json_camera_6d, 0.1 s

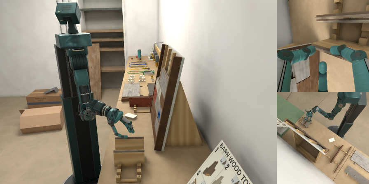R -51 219 1113, 65 74 14, -62 43 66, 36, tips 0 -26 153, 23 13 153, -23 13 152. Base. Camera 1589, -2 -94 -34
{"arm": {"position": [-0.051, 0.219, 1.113], "rotation": [-0.428, 0.515, -0.742, -0.624, 0.426, 0.656], "gripper": 0.036, "thumb": [0.000, -0.026, 0.153], "index": [0.023, 0.013, 0.153], "middle": [-0.023, 0.013, 0.152]}, "base": [0.000, 0.000, 0.000]}

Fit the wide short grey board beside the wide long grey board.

{"arm": {"position": [-0.055, 0.229, 1.113], "rotation": [-0.436, 0.530, -0.727, -0.619, 0.410, 0.670], "gripper": 0.036, "thumb": [0.000, -0.026, 0.152], "index": [0.022, 0.014, 0.153], "middle": [-0.023, 0.013, 0.152]}, "base": [0.000, 0.000, 0.000]}
